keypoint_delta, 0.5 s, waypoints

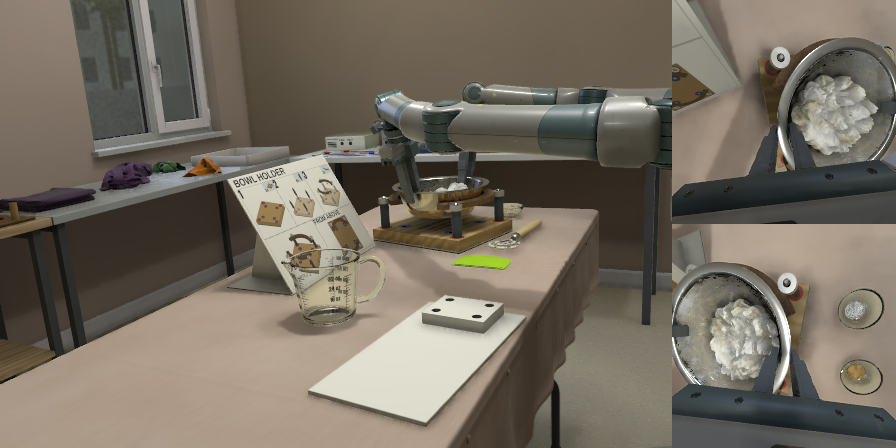R 362 310 1816, -19 96 -18, 68 27 69, 21. L 187 310 1641, 19 97 17, 69 -26 68, 21. Base. Camera 445, -2 22 98, 100 8 0

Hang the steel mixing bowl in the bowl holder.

R497527498510503507497498493 L500527498484506487513495517 B500500500
